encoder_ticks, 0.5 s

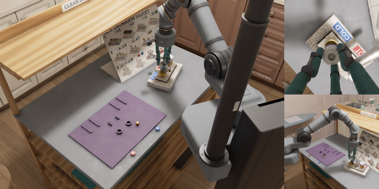R joints -2 -4 51 90 -12 46 37, 632 49 127, -1 0 -100, 68 73 0, 37. Torso joints 891. Base. Camera -472 540 1072, 68 -23 -70, -32 -95 0
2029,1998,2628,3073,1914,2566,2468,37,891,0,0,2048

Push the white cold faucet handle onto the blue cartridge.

2028,1999,2656,3075,1925,2530,2478,25,891,0,0,2048
